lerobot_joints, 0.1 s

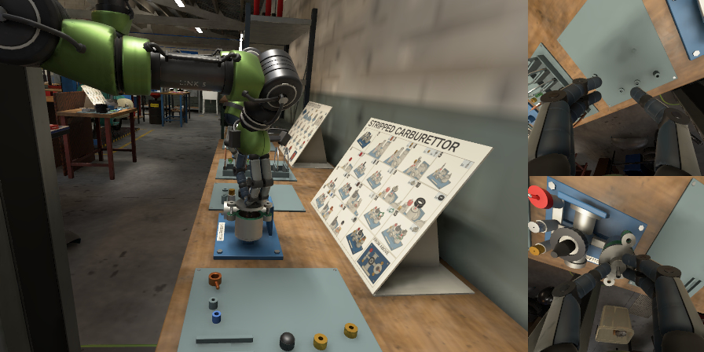R joints -16 0 89 39 -97 79, 410 -54 115, 1 0 -100, 48 -87 0, 15, tips 0 -16 145, 12 17 146, -12 16 146. L joints 5 -8 104 20 -113 51, 397 238 145, 15 18 -97, -62 -75 -23, 40, tips 0 29 146, 12 -28 146, -12 -28 146. Torso joints 826. Base. Camera 388 -641 331, 8 96 -28, 100 -7 6
{"right_j1.pos": -16.1, "right_j2.pos": -0.5, "right_j3.pos": 88.9, "right_j4.pos": 39.1, "right_j5.pos": -96.7, "right_j6.pos": 78.8, "right_grip.pos": 12, "right_thumb_x.pos": 0.0, "right_thumb_y.pos": -15.6, "right_thumb_z.pos": 144.7, "right_index_x.pos": 11.5, "right_index_y.pos": 16.8, "right_index_z.pos": 146.2, "right_middle_x.pos": -11.5, "right_middle_y.pos": 15.9, "right_middle_z.pos": 146.2, "left_j1.pos": 5.2, "left_j2.pos": -8.5, "left_j3.pos": 103.8, "left_j4.pos": 20.1, "left_j5.pos": -113.1, "left_j6.pos": 50.6, "left_grip.pos": 32, "left_thumb_x.pos": 0.0, "left_thumb_y.pos": 29.2, "left_thumb_z.pos": 145.7, "left_index_x.pos": 11.5, "left_index_y.pos": -27.7, "left_index_z.pos": 146.5, "left_middle_x.pos": -11.5, "left_middle_y.pos": -28.0, "left_middle_z.pos": 146.5, "t1.pos": 825.6, "forward.pos": 0.0, "left.pos": 0.0, "turn_left.pos": 0.0}

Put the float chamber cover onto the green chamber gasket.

{"right_j1.pos": -16.2, "right_j2.pos": -0.3, "right_j3.pos": 88.2, "right_j4.pos": 39.0, "right_j5.pos": -96.6, "right_j6.pos": 78.2, "right_grip.pos": 0, "right_thumb_x.pos": 0.0, "right_thumb_y.pos": -6.1, "right_thumb_z.pos": 141.2, "right_index_x.pos": 11.5, "right_index_y.pos": 8.6, "right_index_z.pos": 143.6, "right_middle_x.pos": -11.5, "right_middle_y.pos": 8.7, "right_middle_z.pos": 144.1, "left_j1.pos": 5.2, "left_j2.pos": -8.5, "left_j3.pos": 103.8, "left_j4.pos": 20.1, "left_j5.pos": -113.1, "left_j6.pos": 50.6, "left_grip.pos": 32, "left_thumb_x.pos": 0.0, "left_thumb_y.pos": 29.5, "left_thumb_z.pos": 145.8, "left_index_x.pos": 11.5, "left_index_y.pos": -27.3, "left_index_z.pos": 146.3, "left_middle_x.pos": -11.5, "left_middle_y.pos": -28.2, "left_middle_z.pos": 146.5, "t1.pos": 825.6, "forward.pos": 0.0, "left.pos": -0.1, "turn_left.pos": 0.0}
